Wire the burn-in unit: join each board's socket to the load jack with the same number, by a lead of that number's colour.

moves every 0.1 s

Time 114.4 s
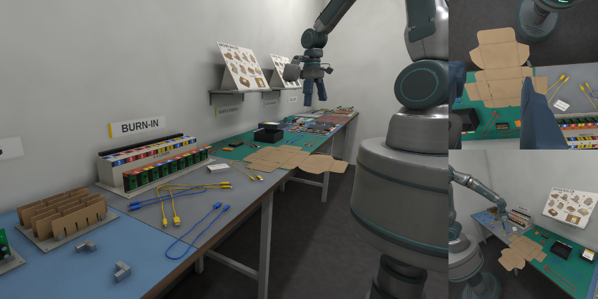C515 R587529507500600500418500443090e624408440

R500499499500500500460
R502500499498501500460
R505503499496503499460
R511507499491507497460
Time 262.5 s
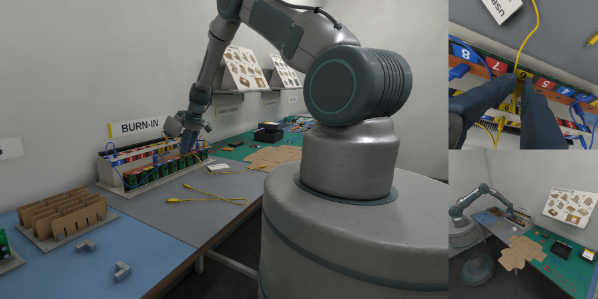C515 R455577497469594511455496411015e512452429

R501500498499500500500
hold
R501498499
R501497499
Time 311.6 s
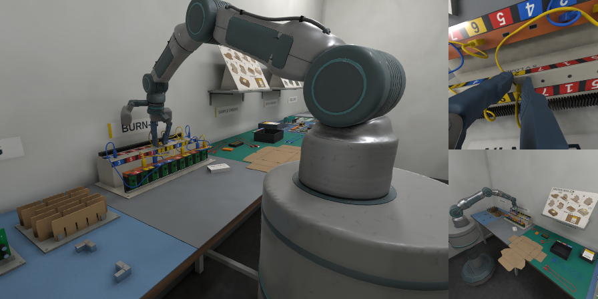C515 R427569499490598516410498457020e492466424

R501490494
R503486490
R504481482498501500500
R505476474496502501504
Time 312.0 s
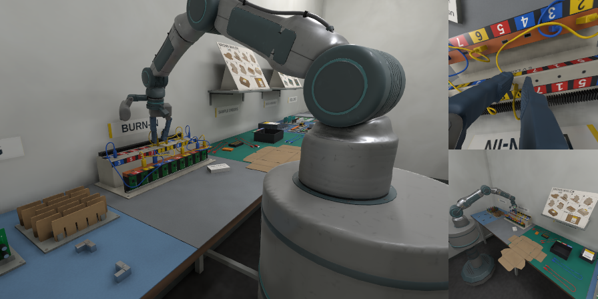C515 R428563494490598514409497458020e494460422

R505473462493505503500
R506473452490507504508
R505474442488509504500
R504476436486510505504
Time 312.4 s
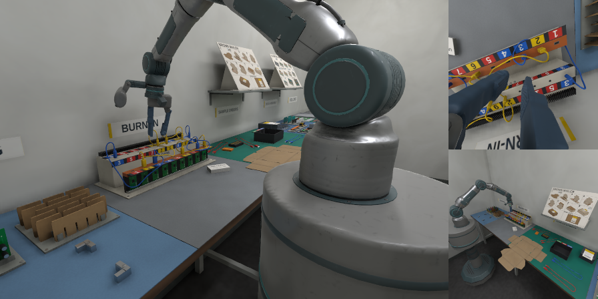C515 R430552473485599502406486470032e499445413

R501478432484512505500
R499481431482512505500
R494487430481512504500
R490492431481513504500
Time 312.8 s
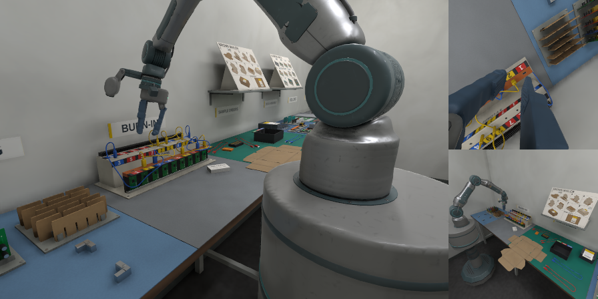C515 R429546445477595482404475492032e503433403

R484498431480513503500
R480502431479513503500
R477505431478514502500
R476506431478514501500
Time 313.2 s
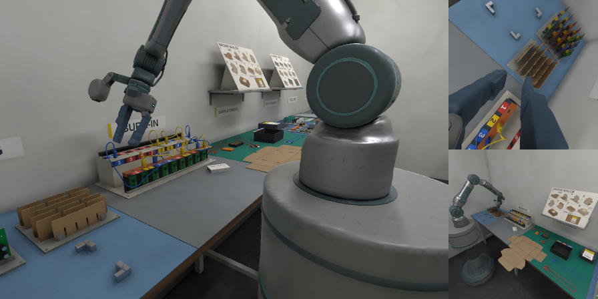C515 R421547416468586461405473519032e501431397

R476506431478513500500
R476506431478512499500
R476505432478512498500
R477505432479512497500
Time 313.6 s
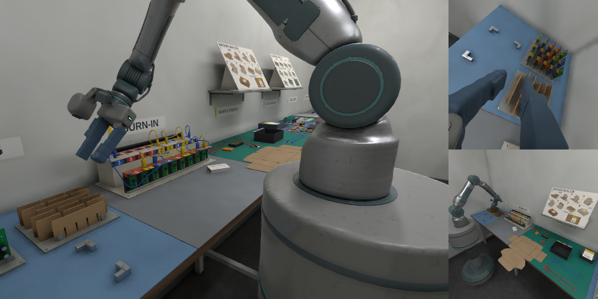C515 R411549388462572443410486542032e494434392

R477506433480512496500
R477506433480511496500
R477506434481510495500
R478505437483510495500
